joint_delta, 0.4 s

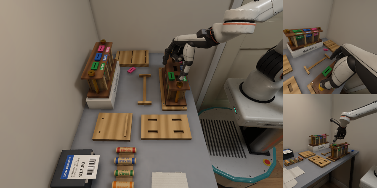R joints -25 -16 125 -63 65 94, 537 82 185, 31 16 -94, 52 -85 3, 69, tips 22 4 177, 22 126 178, 9 62 105, -14 57 94, -30 55 84. Torso joints 377. Base. Camera 609 644 620, 9 -67 -73, -99 -10 -3

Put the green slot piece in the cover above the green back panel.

R593479515688310121473t499518497i500479486m500500500r500500500l500500500 B500500500
